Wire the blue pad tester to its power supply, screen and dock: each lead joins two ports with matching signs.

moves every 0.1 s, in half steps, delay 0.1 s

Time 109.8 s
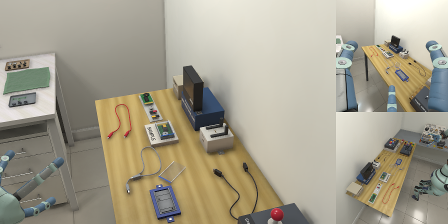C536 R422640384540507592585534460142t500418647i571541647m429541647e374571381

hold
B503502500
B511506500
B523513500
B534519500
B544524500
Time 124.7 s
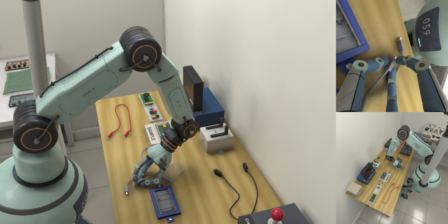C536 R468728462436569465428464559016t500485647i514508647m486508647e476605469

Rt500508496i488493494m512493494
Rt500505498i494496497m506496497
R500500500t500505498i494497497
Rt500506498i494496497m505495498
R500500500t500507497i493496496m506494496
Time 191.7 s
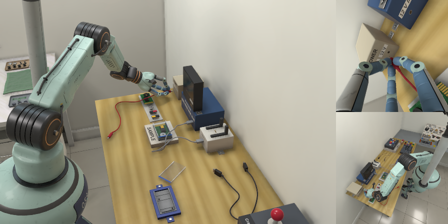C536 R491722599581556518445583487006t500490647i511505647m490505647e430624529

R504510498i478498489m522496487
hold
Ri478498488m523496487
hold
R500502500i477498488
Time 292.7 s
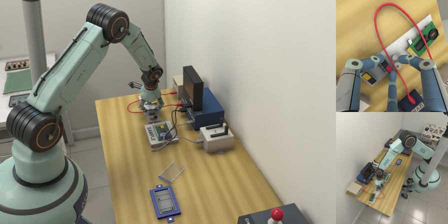C536 R473725571492593537575482564035t500473647i521512645m478514647e451598501

R504502489525496506500
R505500491525496506500
R505500491524498504500
R505500491526498503500m502495499
R503500492527496505500
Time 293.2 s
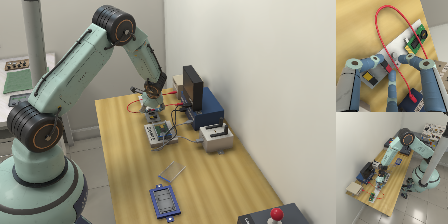C536 R474725569486582556574471560035t500473647i521512645m478514647e457599496

R505500491524496504500
R504500494515498504500
hold
hold
hold
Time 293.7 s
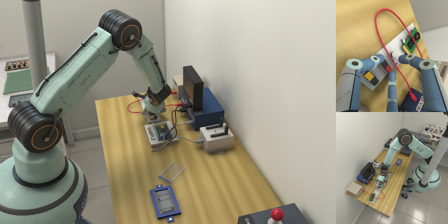C536 R474724568483574565574467558036t500473647i521512645m477514647e460601494

R498504501
R498508501
R498508501
R500508500
hold
hold
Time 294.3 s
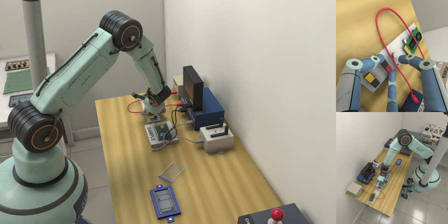C536 R474726568482574565574467558036t500473647i521512645m477514647e461602495

R500502500
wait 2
Rt500503499m502497499
Rt500501500m501499500
Rt500499500i501501500m499500500
Rt500496500i503502500m497501500
Rt500494500i505503500m495502500
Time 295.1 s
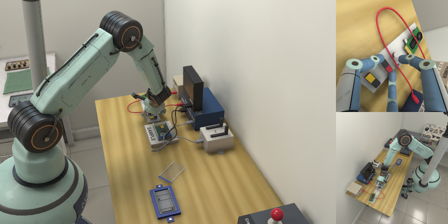C536 R474726568483574565574467558037t500472647i521512645m477515647e461603495

Rt500494500i506503501m494502500
Ri505503501m496502500
Rm498501500
Rt500497500m499500500
Ri501501500
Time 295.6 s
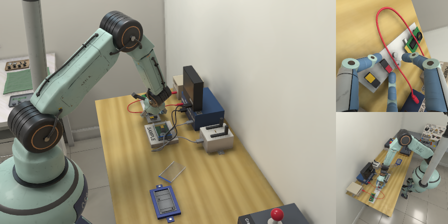C536 R474726568482574565574467558049t500467646i528516646m472517647e461603495

R500498500
R500492500t500497501
R498484501t500499501
R498470501t500501500
R498454501t500502500
R487434501
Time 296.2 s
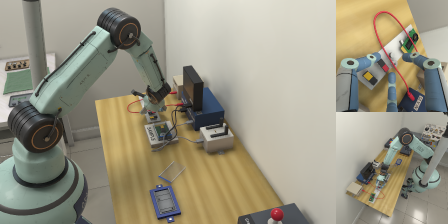C536 R474720568483574565574467558051t500466647i528517646m471517647e458598493

R471420505
R452416507
R442422509
R449442508
R465464505
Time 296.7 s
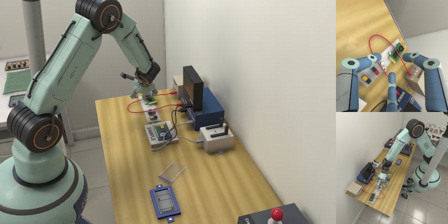C536 R463700569483574565574466558050t500467647i528517646m471517647e445582486

R484482503
hold
hold
hold
hold
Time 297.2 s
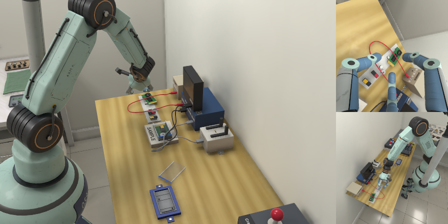C536 R460698570483574565574467558050t500467647i528517646m471517647e444581486

hold
hold
hold
hold
hold
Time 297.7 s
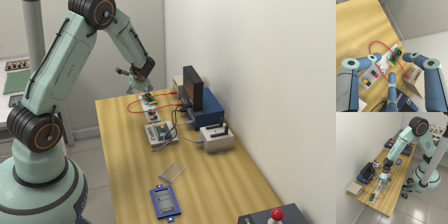C536 R460698570483574565574467558050t500467647i528517646m471517647e444581486

hold
hold
hold
hold
hold
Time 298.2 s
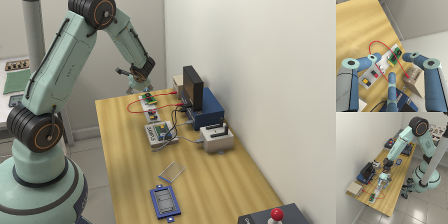C536 R460698570483574565574467558050t500467647i528517646m471517647e444581486

done
